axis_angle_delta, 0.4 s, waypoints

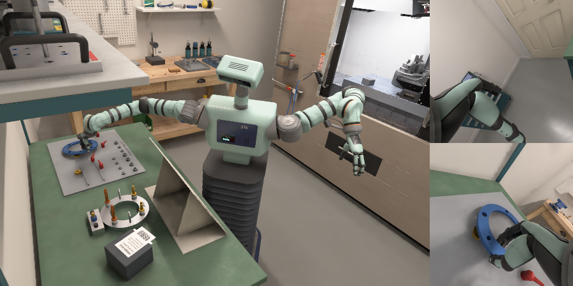R 166 -783 38, 10 4 -99, -49 -87 -9, 21, tips 13 23 104, 19 56 106, 6 56 105. L 329 447 305, 0 0 -100, -91 -42 0, 81, tips 13 10 103, 18 -89 104, 3 -90 105. Base. Camera 1303 157 882, -85 -18 -50, -24 97 5

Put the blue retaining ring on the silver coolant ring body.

right position: 0.1 0.0 2.1; rotation: -0.79 0.33 0.52 0.1; gripper: 0.6; thumb: 0.2 2.5 -0.9; index: -0.1 -1.3 -0.5; middle: -0.1 -1.3 -0.5
left position: 0.0 0.0 0.0; rotation: -1.00 -0.02 -0.02 0.1
base: 0.0 0.0 0.0
